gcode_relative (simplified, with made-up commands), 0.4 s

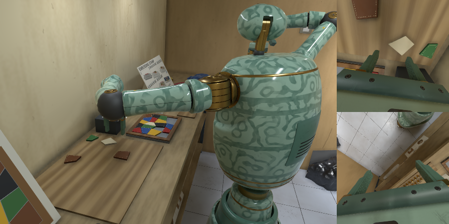R 307 -361 311, 0 0 -100, 0 100 0, 110. L 493 380 65, 0 -1 -100, 85 53 0, 68. Base. Camera -384 827 585, 69 -60 -40, -64 -77 4

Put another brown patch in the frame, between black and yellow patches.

T2 G91 G1 X-10.0 Y111.1 Z-1.7 A0.4 B-0.1 C1.1 S67.8
